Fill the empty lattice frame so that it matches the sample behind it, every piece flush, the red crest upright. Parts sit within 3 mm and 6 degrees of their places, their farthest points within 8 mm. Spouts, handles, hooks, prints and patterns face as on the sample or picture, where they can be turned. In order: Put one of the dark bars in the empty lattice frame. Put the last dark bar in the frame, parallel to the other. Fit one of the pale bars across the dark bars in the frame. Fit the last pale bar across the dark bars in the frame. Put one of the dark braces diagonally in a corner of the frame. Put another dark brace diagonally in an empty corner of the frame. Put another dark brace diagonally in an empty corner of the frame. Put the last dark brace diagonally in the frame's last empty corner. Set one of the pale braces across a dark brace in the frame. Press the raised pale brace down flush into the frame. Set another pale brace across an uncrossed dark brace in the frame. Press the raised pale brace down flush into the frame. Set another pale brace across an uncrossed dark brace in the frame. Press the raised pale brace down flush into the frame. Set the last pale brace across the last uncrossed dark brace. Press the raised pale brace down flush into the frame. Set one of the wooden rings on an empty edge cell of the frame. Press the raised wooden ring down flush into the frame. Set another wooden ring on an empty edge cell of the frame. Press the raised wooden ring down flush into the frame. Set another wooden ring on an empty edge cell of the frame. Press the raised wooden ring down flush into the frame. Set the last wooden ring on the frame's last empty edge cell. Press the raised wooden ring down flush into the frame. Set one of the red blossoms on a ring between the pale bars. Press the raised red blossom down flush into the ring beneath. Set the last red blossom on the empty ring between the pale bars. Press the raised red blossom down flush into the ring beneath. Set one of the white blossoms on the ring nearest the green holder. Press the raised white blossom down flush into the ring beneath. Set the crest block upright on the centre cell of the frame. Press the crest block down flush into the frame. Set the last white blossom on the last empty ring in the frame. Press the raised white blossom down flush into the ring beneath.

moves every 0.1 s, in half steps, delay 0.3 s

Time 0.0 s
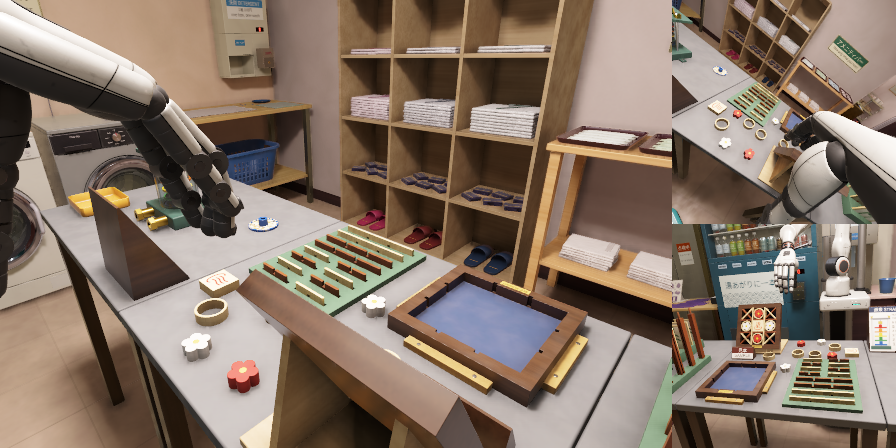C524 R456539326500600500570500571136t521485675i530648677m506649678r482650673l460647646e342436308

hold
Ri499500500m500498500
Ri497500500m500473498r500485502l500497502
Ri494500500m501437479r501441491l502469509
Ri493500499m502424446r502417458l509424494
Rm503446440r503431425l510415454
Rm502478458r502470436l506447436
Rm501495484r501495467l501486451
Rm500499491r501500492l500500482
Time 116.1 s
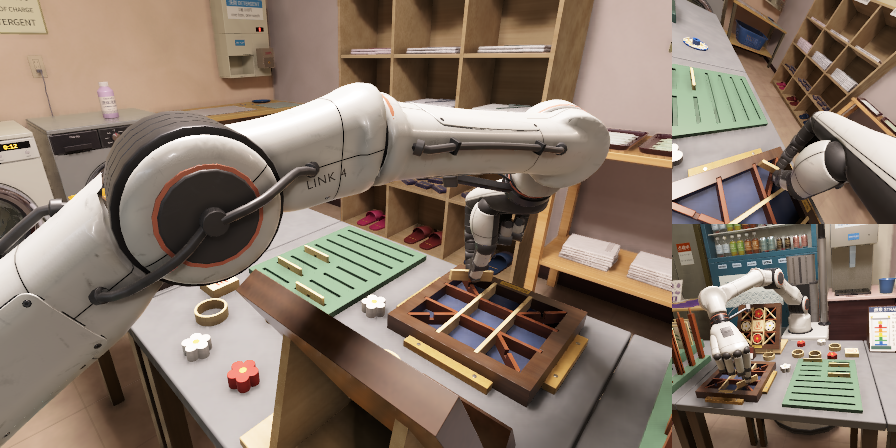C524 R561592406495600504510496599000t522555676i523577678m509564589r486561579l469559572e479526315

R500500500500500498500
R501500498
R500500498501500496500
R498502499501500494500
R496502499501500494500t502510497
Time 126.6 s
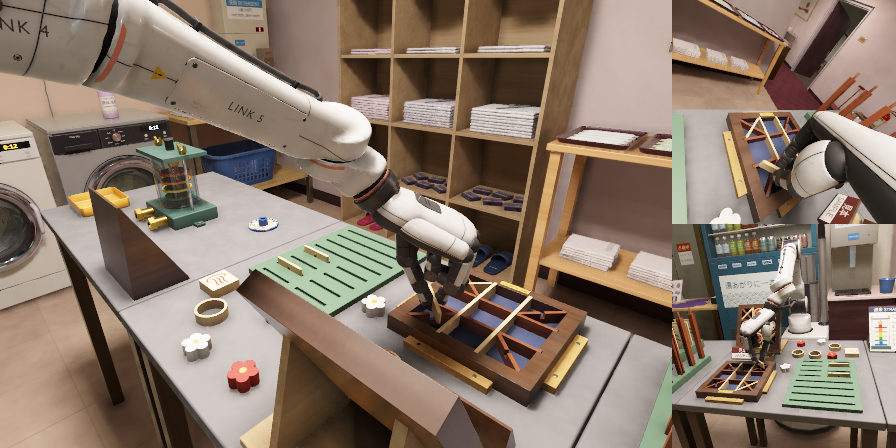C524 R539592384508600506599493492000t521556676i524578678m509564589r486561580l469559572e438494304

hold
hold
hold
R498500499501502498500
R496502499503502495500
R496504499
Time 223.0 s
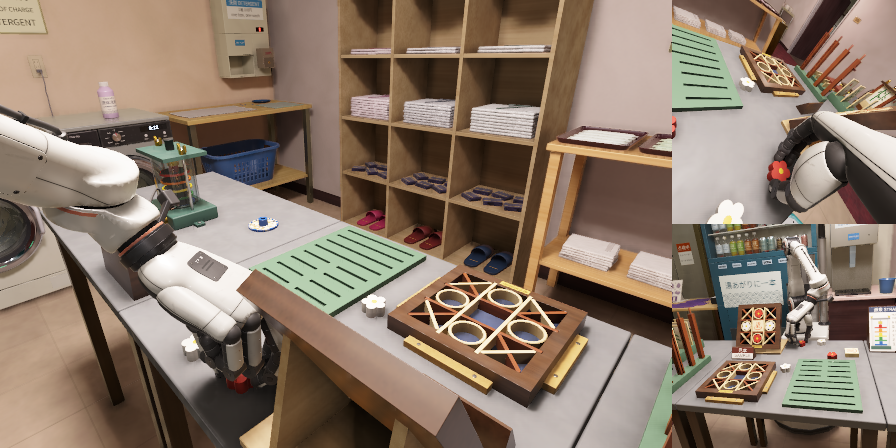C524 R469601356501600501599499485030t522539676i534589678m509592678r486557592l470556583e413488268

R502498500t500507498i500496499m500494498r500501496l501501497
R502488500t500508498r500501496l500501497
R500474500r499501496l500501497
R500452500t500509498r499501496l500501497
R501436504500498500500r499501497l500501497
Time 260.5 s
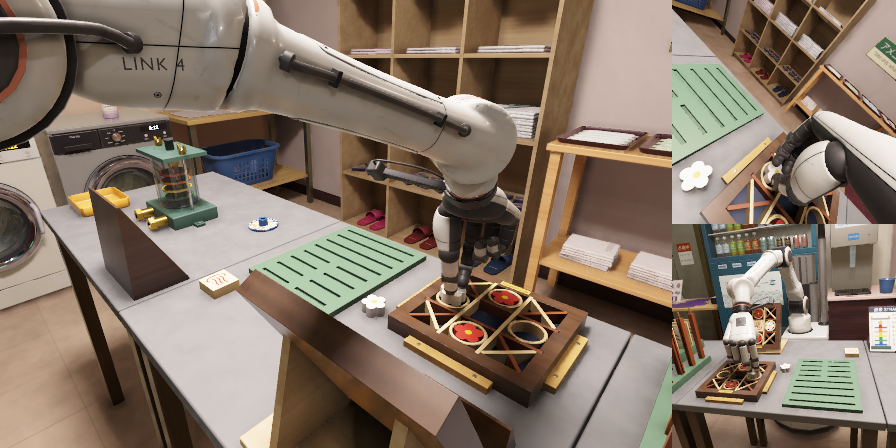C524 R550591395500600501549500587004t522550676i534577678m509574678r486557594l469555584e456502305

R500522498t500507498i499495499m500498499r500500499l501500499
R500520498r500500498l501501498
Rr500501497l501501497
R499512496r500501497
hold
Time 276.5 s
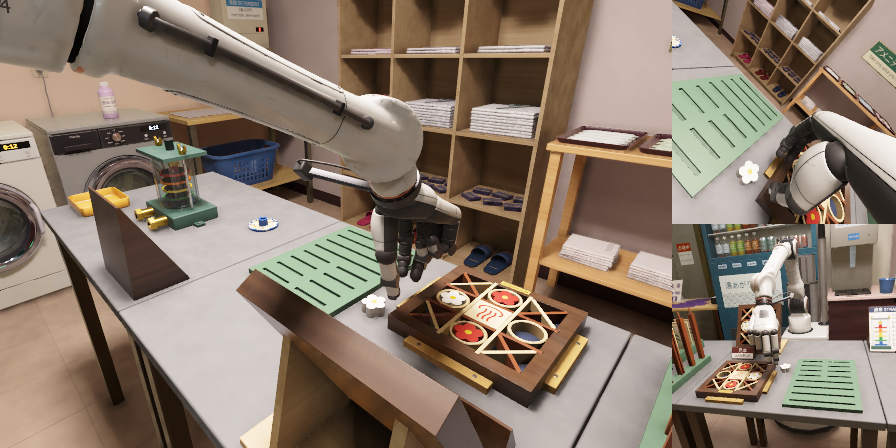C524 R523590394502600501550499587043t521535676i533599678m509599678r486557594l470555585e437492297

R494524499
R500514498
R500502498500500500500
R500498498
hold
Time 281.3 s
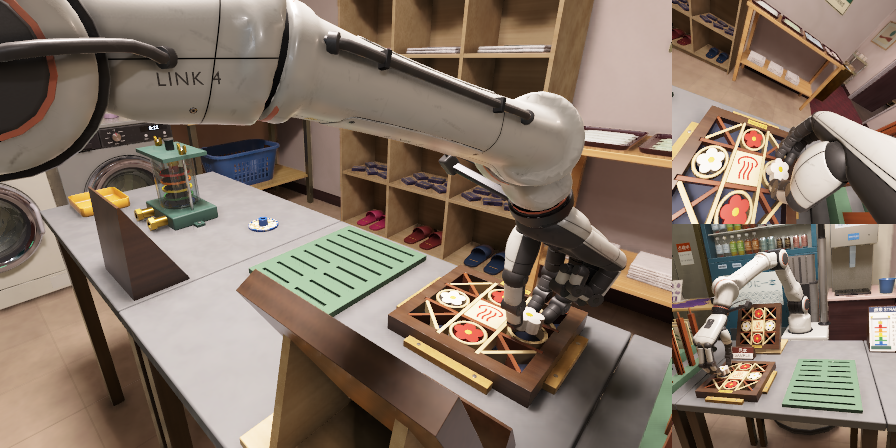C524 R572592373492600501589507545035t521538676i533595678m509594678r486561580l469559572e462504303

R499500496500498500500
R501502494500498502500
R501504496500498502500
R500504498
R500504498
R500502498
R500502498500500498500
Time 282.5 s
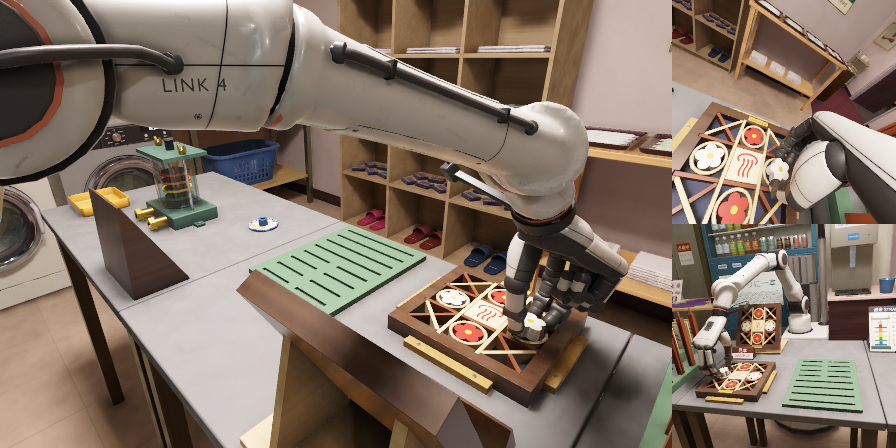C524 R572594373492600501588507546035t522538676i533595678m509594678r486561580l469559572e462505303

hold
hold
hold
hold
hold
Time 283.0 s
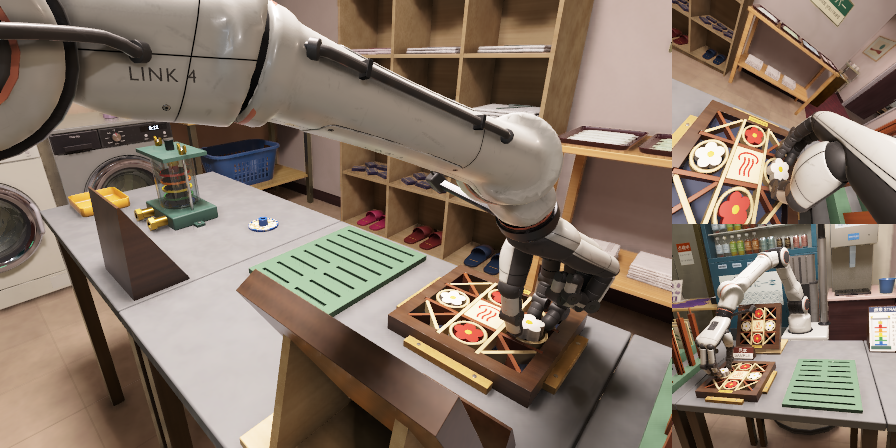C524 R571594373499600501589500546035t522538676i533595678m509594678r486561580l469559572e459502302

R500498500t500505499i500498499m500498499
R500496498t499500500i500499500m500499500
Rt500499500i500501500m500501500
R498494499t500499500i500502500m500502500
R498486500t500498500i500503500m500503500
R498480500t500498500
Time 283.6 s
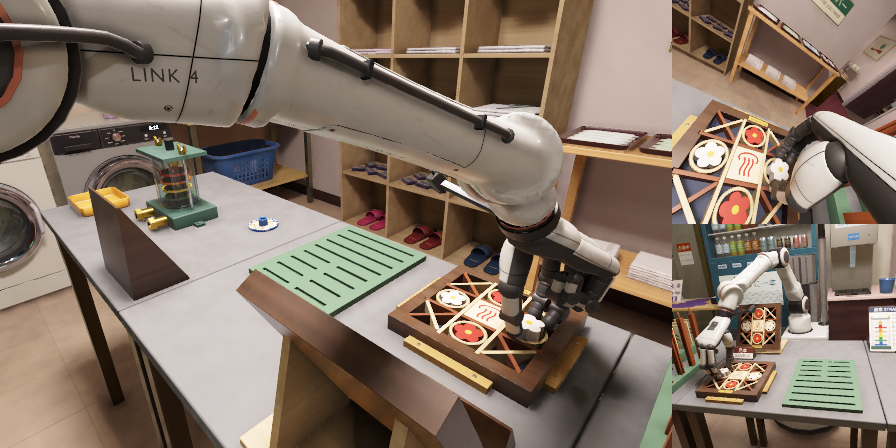C524 R572594373499600501589500546037t521537677i534595678m509595678r486561580l469559572e459502302

R500478498m500502500r500499502l500499502
R500480498t500504500i500497500m500496500r500496514l501496512
R500484500t500506500i500495500m500494500
R500490500i500495500
R500494500500500498500t500505500i500495500m500494500
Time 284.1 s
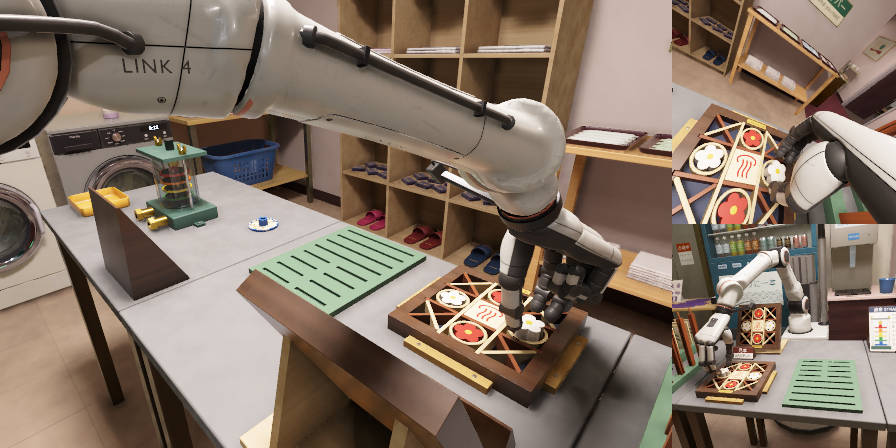C524 R572591373499600501589500546042t521535677i534598678m509598678r486560581l469558574e458502302

Rt500504500i500495500m500494500
Rt500504500i500495500m500494500
Rt500504500i500495500m500494500
Rt500504500i500495500m500494500
R500500500t500505500i500495500m500494500
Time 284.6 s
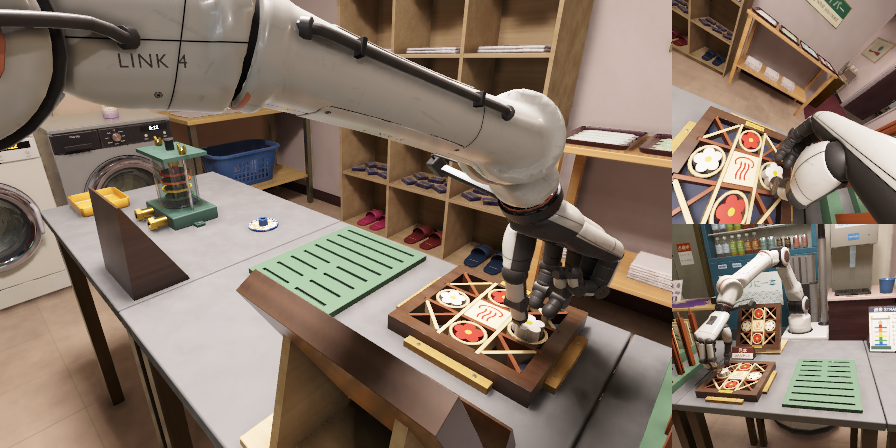C524 R572589373500600501589500546023t522544677i534589678m509587678r486557594l470555584e458502302

R500502500t500505500i500495500m500494500
R500502500t500505500i500495500m500494500
R498506499501500498500t500505500i500494500m500494500
R498512499t500505500i500494500
R500516498t499505500i500494500
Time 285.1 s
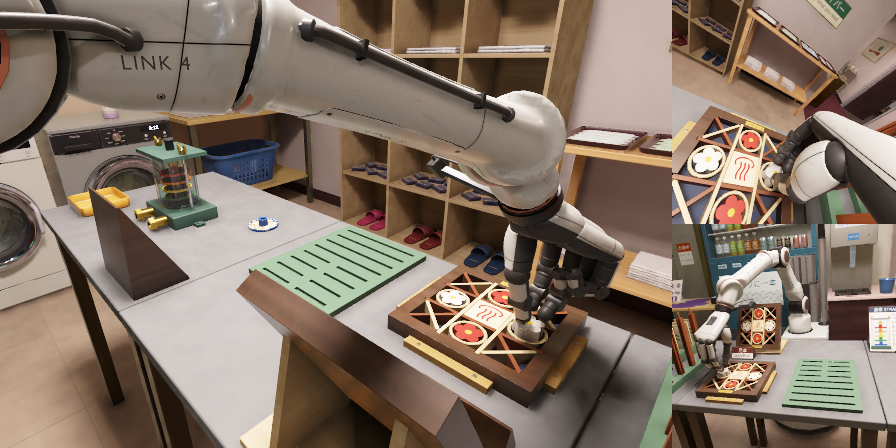C524 R572590373500600501589500546009t522550677i534582678m509578678r486557594l470555584e458502302

R500516498t499505500
R498520499t500505499i499497499m500498499
R498522499t502516494i498491497m499492496r500501497l500501498
R498522499t503523491i497488495m499489494r500500496l501501496
R500518498t503528488i497486494m498484492r500500496
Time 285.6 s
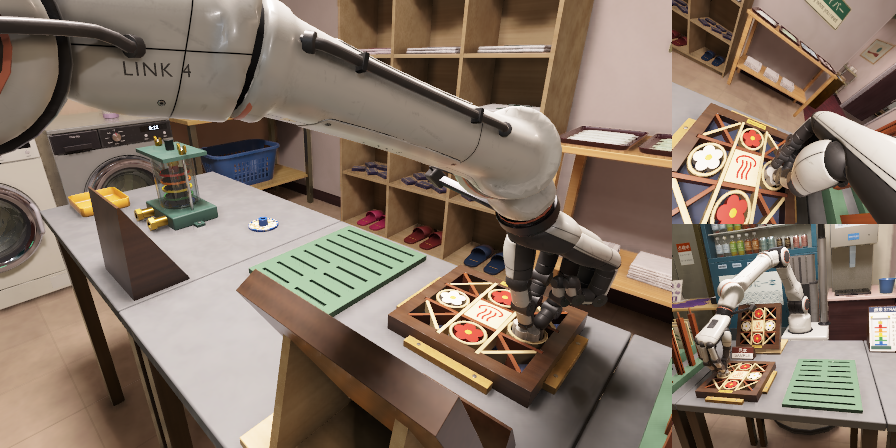C524 R572593373501600501589498546000t521557677i534574678m509573678r486557594l470555584e458502302

R498512499t503525489m499488493r500500496l501501496
Rt503526489r500500496l501501497
Rt503527488m500489493r500501496l501501497
R498512499r500501496l500501497
Rt503527488r500501496l500501497
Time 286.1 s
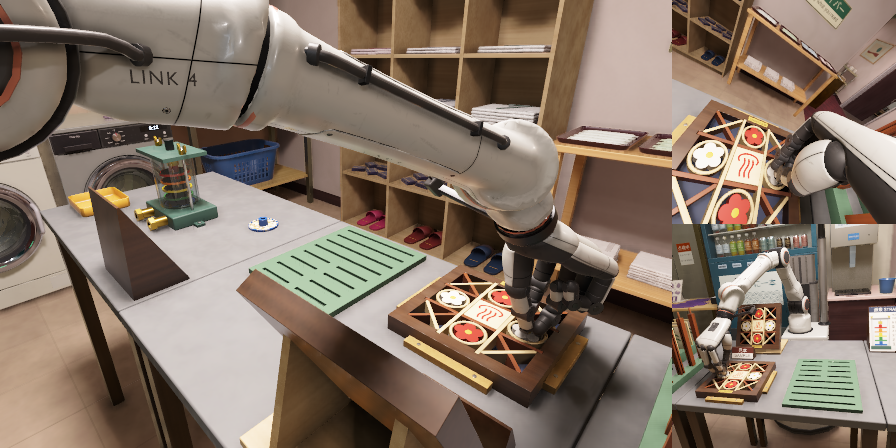C524 R572595373501600502589498546000t522561675i534571677m509570677r486557588l470557579e459502302

Rr500501496l500501497
Rr499501497l500501497
Rr499501497
Rr499502498
R498506499l500501499
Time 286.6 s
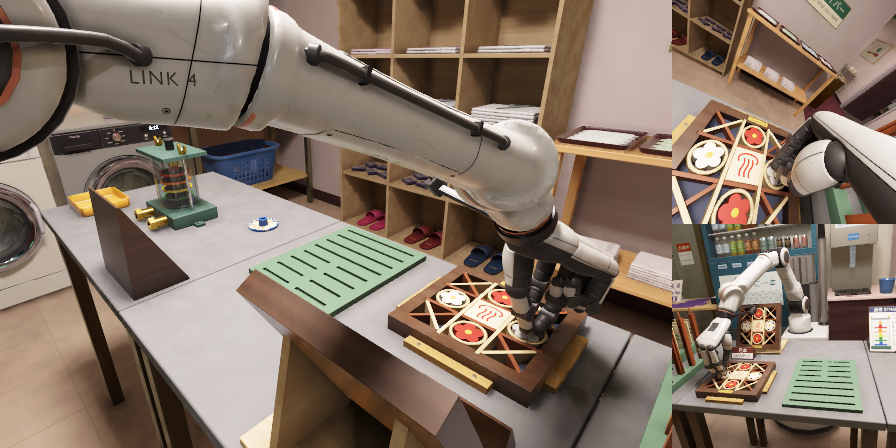C524 R572595373501600502589498546000t522561675i534571677m510571677r486559581l470559574e459503302

R498498499r500502499
R498490499
R498478499t503526489i496488495m498489494
R494458493498498500500t501509495i499501499m499501498r500499502l501499502
R490446486496494499500t500481501i502525503m501527503r500499506l502497507
R480448468492484494500t499461502i502542502m500540502r500495510l502495509
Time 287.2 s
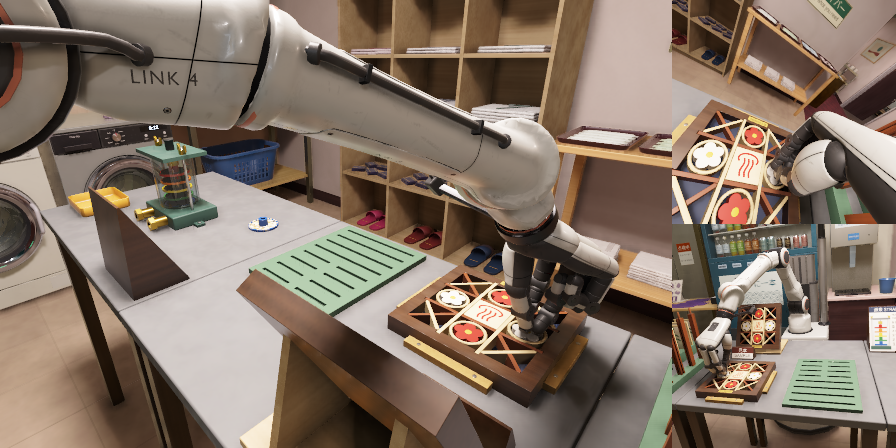C524 R572595373501600501589499546000t522561675i534571677m510571677r486561579l469560572e459502302

R469458450488476493500t499457503i499532501m500538501r500497511l501497509
R465464441485474491500t499471500i497517498m498521499r500499507
R465468441485474491500i498509498m499509499r500500503
R467474448487476491500r500500502l500500502
R473478457490480492500m500501500l500500501
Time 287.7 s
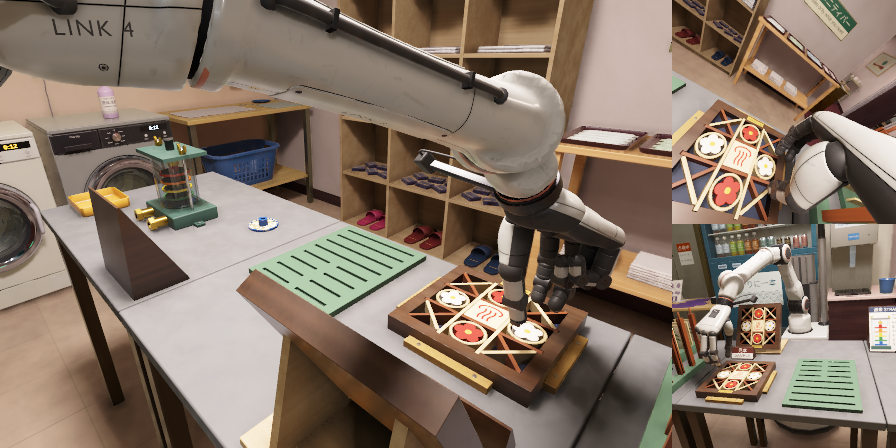C524 R567582365506600494582498558066t522523677i535609679m510612678r486557591l470555582e450496295

R482486469493488496500
R489490482496492499500
R494496491
hold
hold
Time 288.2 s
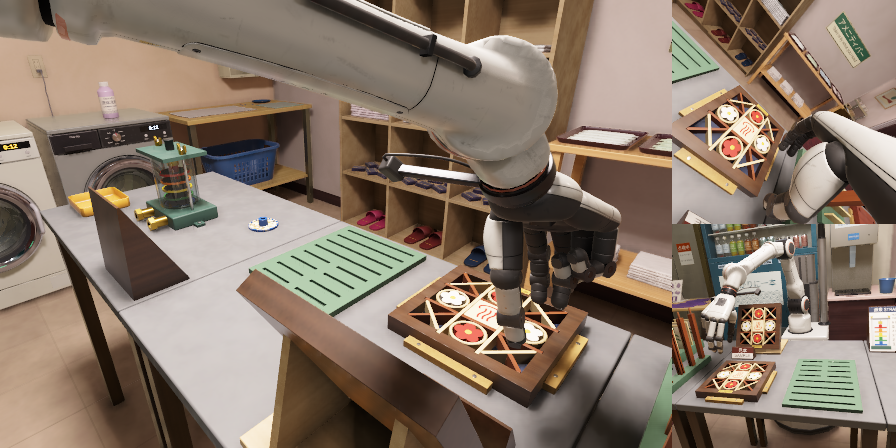C524 R561577353516598488571498571080t521516676i534617678m509617678r486557594l470555585e441492290

hold
hold
hold
hold
hold
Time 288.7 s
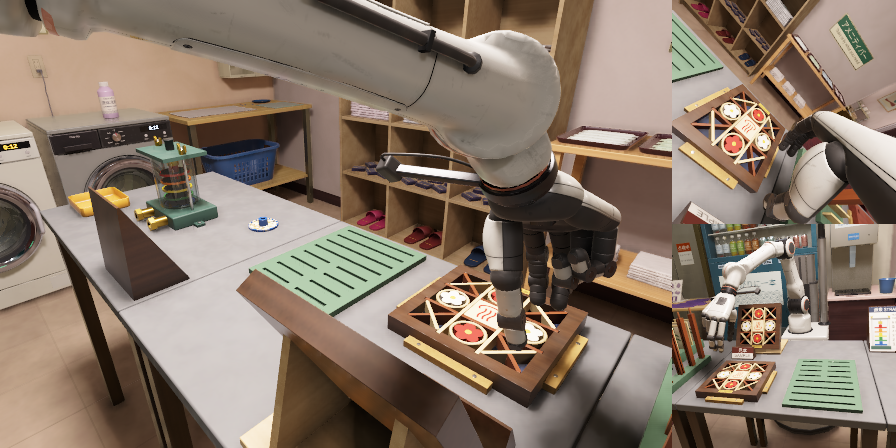C524 R561577352515598487569499572080t521516676i534617678m509617678r486557594l470555585e441492289

hold
hold
hold
hold
hold
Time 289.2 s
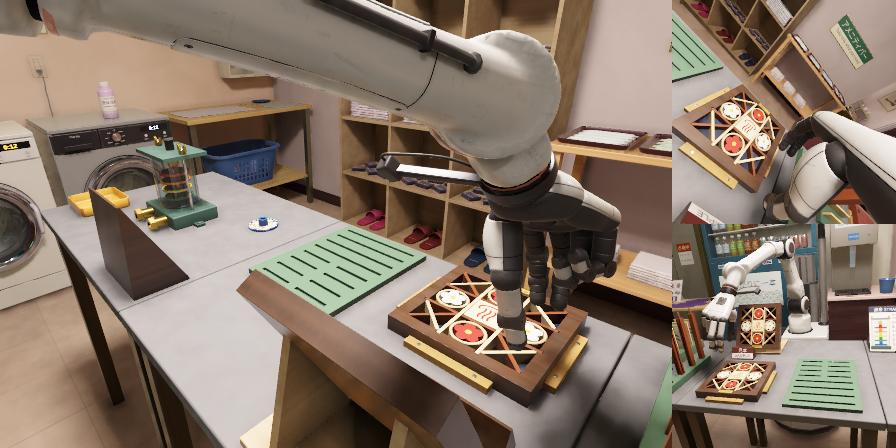C524 R561577352515598487569499572080t521516676i534617678m509617678r486557594l470555585e441492289

hold
hold
hold
hold
hold
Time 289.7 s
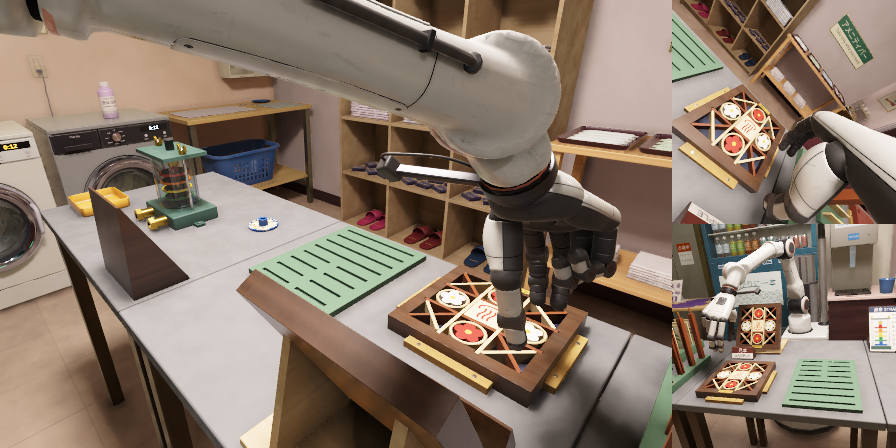C524 R561577352515598487569499572080t521516676i534617678m509617678r486557594l470555585e441492289

done
